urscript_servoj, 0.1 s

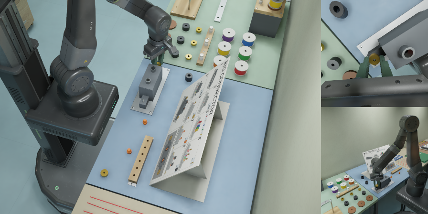R joints -56 26 114 -2 43 86, 303 238 56, 0 -5 -100, -48 -88 4, 24. Torso joints 378. Base. Camera 604 -684 1188, -17 53 -83, 95 30 0
servoj([-0.9774, 0.4576, 1.9820, -0.0309, 0.7425, 1.5033])
rq_move(199)
set_torso([0.378])
set_base([0.000, 0.000, 0.0000])

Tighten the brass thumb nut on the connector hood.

servoj([-0.9798, 0.4570, 1.9896, -0.0500, 0.7433, 1.9827])
rq_move(255)
